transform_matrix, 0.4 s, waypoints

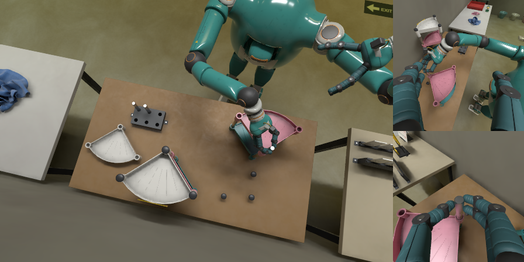R 584 186 341, 39 70 -60, 88 -47 3, 14, tips 0 -15 146, 12 16 147, -12 16 147. L 347 206 578, 41 -70 -58, -86 -51 0, 126, tips 0 75 145, 12 -74 147, -12 -74 147. Base. Camera 817 -18 1208, -19 -10 -98, -42 91 -1
right matrix: 0.263 0.882 0.391 0.584 0.541 -0.470 0.698 0.186 0.799 0.028 -0.600 0.341; gripper: 0.014; thumb: 0.000 -0.015 0.146; index: 0.012 0.016 0.147; middle: -0.012 0.016 0.147
left matrix: 0.291 -0.863 0.413 0.347 -0.501 -0.505 -0.703 0.206 0.815 -0.002 -0.579 0.578; gripper: 0.126; thumb: 0.000 0.075 0.145; index: 0.012 -0.074 0.147; middle: -0.012 -0.074 0.147
base: 0.000 0.000 0.000

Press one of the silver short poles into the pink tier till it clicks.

right matrix: 0.264 0.882 0.391 0.584 0.541 -0.470 0.697 0.186 0.799 0.028 -0.601 0.345; gripper: 0.000; thumb: 0.000 -0.001 0.140; index: 0.012 0.005 0.143; middle: -0.012 0.005 0.143
left matrix: 0.291 -0.863 0.413 0.347 -0.501 -0.505 -0.703 0.206 0.815 -0.002 -0.580 0.578
